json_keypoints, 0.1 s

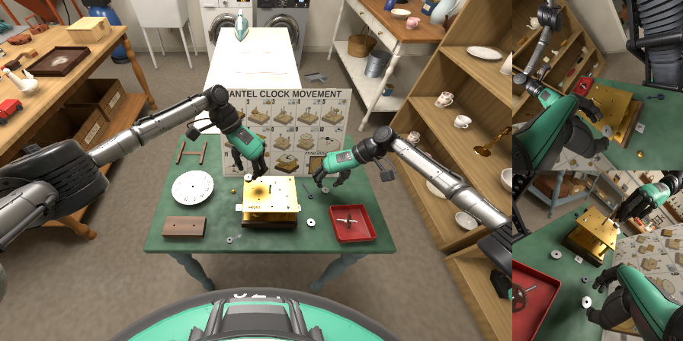R 480 -237 910, 1 1 -100, 9 100 1, 36, tips 15 21 124, 24 72 125, 6 72 125, -10 40 66, -22 39 59. L 464 24 998, 0 0 -100, 53 85 0, 34, tips 15 -22 125, 23 -71 126, 6 -71 125, -10 -40 66, -22 -39 59. Base. Head 0 52. Camera 77 0 1489, 62 0 -78, 0 -100 0
{"right": {"points": [479.0, -237.9, 1030.0, 477.6, -264.6, 909.7, 482.4, -209.3, 910.2], "thumb": [15.0, 21.4, 124.0], "index": [23.6, 72.0, 125.1], "middle": [6.2, 72.0, 125.1], "ring": [-9.9, 40.3, 66.4], "little": [-21.5, 38.6, 59.2]}, "left": {"points": [463.2, 23.9, 1117.9, 478.2, 47.1, 998.0, 449.2, 1.2, 997.8], "thumb": [15.2, -22.0, 124.6], "index": [23.3, -71.4, 125.9], "middle": [6.3, -71.2, 124.9], "ring": [-10.0, -39.8, 65.9], "little": [-21.7, -38.6, 59.1]}, "base": [0.0, 0.0, 0.000], "head": [0.002, 0.899]}

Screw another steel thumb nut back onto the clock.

{"right": {"points": [479.2, -238.0, 1025.7, 477.8, -264.9, 905.5, 482.6, -209.1, 906.0], "thumb": [15.2, 21.1, 124.0], "index": [23.6, 72.1, 125.1], "middle": [6.2, 72.2, 125.1], "ring": [-9.9, 40.9, 65.9], "little": [-21.3, 38.6, 59.3]}, "left": {"points": [463.2, 24.0, 1117.9, 478.2, 47.1, 998.0, 449.3, 1.3, 997.8], "thumb": [15.0, -22.1, 124.6], "index": [23.3, -71.4, 126.0], "middle": [6.4, -71.3, 124.9], "ring": [-10.0, -39.9, 66.0], "little": [-21.5, -38.7, 59.2]}, "base": [0.0, -0.2, 0.000], "head": [0.000, 0.898]}
